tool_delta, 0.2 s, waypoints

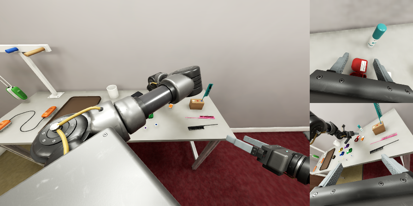R 311 353 191, -40 45 80, 88 41 21, 110. L 55 527 679, 28 73 62, 91 0 -41, 70. Camera 578, 0 67 74, 100 0 0

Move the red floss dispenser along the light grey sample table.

R500500500 L488501509500500500491
